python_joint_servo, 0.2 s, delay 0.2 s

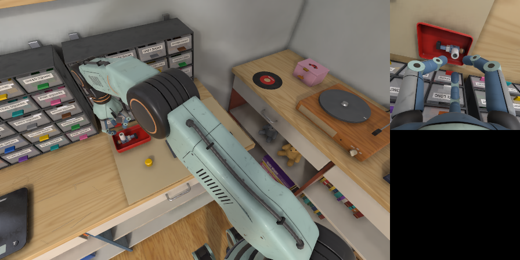R joints -20 50 52 -4 69 -53, 604 228 118, 1 0 -100, 27 96 0, 36, tips 0 -26 147, 22 13 147, -22 13 147. Torso joints 232. Base. Head -28 52. Camera 42 175 693, 55 -29 -78, -47 -88 0
arm.servo_j([-0.355, 0.866, 0.912, -0.067, 1.196, -0.921])
arm.gripper.move(0.036)
arm.move_thumb(0.000, -0.026, 0.147)
arm.move_index(0.022, 0.013, 0.147)
arm.move_middle(-0.022, 0.013, 0.147)
torso.move(0.232)
base.move(0.000, 0.000, 0.000)
head.move(-0.486, 0.901)

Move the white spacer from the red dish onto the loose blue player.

arm.servo_j([-0.353, 0.876, 0.919, -0.065, 1.179, -0.922])
arm.move_index(0.023, 0.013, 0.147)
